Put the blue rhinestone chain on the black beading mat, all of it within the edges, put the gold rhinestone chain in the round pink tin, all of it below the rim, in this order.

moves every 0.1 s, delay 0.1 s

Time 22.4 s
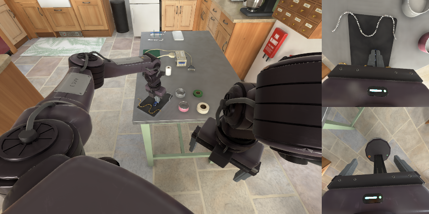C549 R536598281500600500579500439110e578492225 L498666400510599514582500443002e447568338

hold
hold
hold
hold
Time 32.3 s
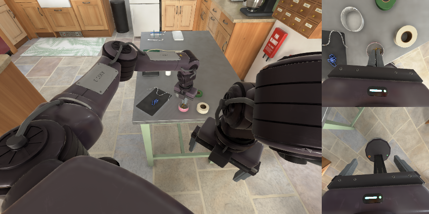C549 R535598282500600500579500439110e577492225 L536658388510599514582500443002e472561339

L500510498
L499505498
hold
hold
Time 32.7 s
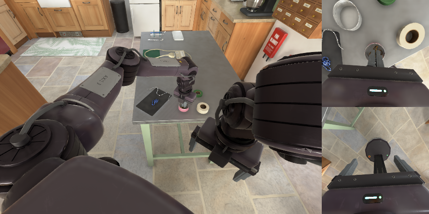C549 R535598282500600500579500439110e577492225 L536663387510599514582500442002e473564339

hold
hold
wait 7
L500499499500499500514
hold
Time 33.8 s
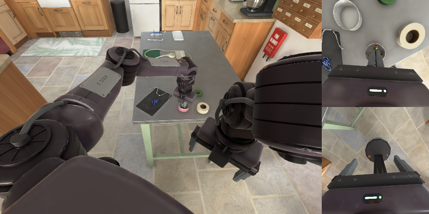C549 R535598282500600500579500439110e577492225 L536663387510598514582500443002e473564339

hold
hold
hold
hold
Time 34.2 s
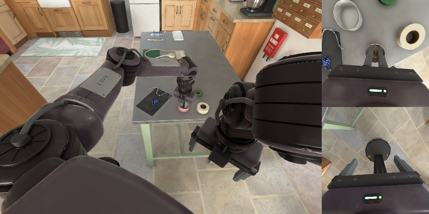C549 R535598282500600500579500439110e577492225 L536663388510599514582500443016e473564339

L500495498
L499489498
L499478497
L499465496
L498456496500500500540
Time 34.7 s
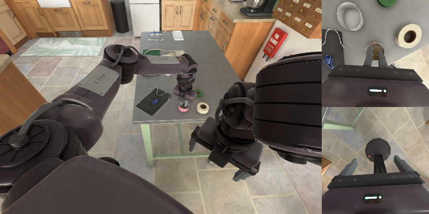C549 R535598282500600500579500439110e577492225 L536659387510599514582500443016e471562339

L497455495500500500540e492477501
L498462495500500500540
L499474496500500500539
L500486498
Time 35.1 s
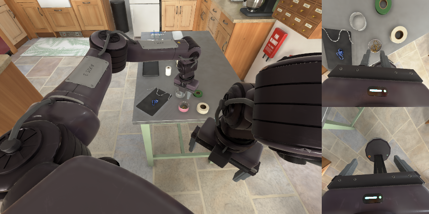C549 R535598282500600500579500439110e577492225 L535641386510598514582500443036e466553340

hold
hold
L500499498
hold
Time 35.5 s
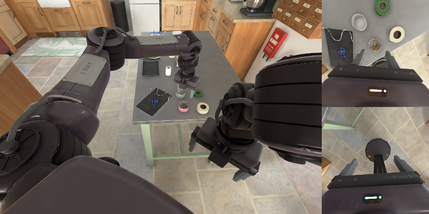C549 R535598282500600500579500439110e577492225 L535637386510598514582499443060e465552340

hold
hold
hold
hold
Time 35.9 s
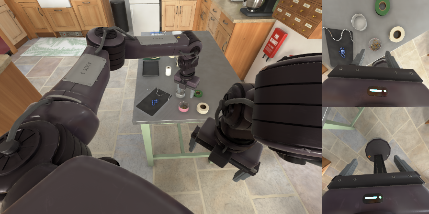C549 R535598282500600500579500439110e577492225 L535637386510598514582499443060e465552340

hold
hold
hold
hold
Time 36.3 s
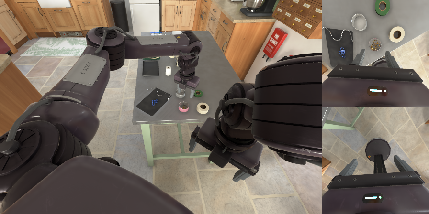C549 R535598282500600500579500439110e577492225 L535637386510598514582499443060e465552340

done
